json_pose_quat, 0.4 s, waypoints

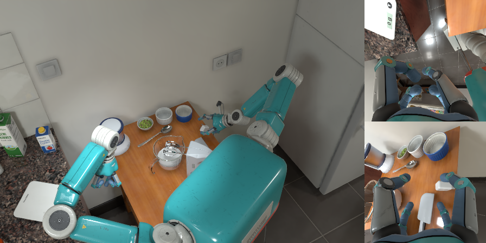R 407 -406 96, 77 21 -61, -56 -24 -79, 79, tips 0 -46 123, 46 0 123, 0 46 123, -47 0 123. L 369 228 381, -2 24 -97, 10 -96 -25, 6, tips 0 0 123, 19 0 91, 0 -19 91, -19 0 91. Base. Camera -345 597 1561, 44 -49 -75, -77 -64 -3
{"right": {"position": [0.407, -0.406, 0.096], "rotation": [0.342, -0.736, 0.512, -0.282], "gripper": 0.079, "thumb": [0.000, -0.046, 0.123], "index": [0.046, 0.000, 0.123], "middle": [0.000, 0.046, 0.123], "ring": [-0.047, 0.000, 0.123]}, "left": {"position": [0.369, 0.228, 0.381], "rotation": [0.124, -0.991, -0.053, 0.005], "gripper": 0.006, "thumb": [0.000, 0.000, 0.123], "index": [0.019, 0.000, 0.091], "middle": [0.000, -0.019, 0.091], "ring": [-0.019, 0.000, 0.091]}, "base": [0.000, 0.000, 0.000]}

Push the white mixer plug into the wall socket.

{"right": {"position": [0.391, -0.436, 0.079], "rotation": [0.307, -0.738, 0.520, -0.301], "gripper": 0.080, "index": [0.047, 0.000, 0.123], "middle": [0.000, 0.047, 0.123]}}
